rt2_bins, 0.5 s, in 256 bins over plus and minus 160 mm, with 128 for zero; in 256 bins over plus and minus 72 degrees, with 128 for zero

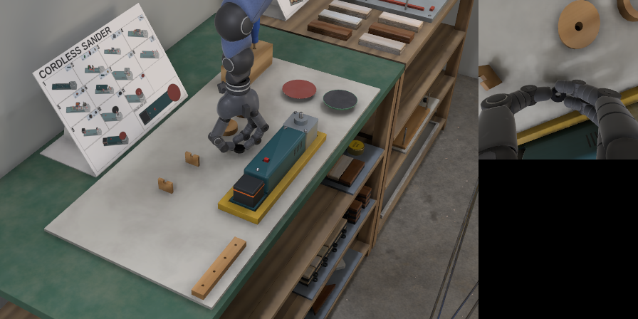R 723 -241 30, 1 0 -100, -76 -65 0, 12, tips 0 -22 159, 15 4 159, -15 21 161. Base. Camera 438 1167 1158, 15 -76 -63, -98 -19 0

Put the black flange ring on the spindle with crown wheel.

0 123 126 158 128 128 128 255 128 128 128 128 128 128 128 128 128 128 128 128
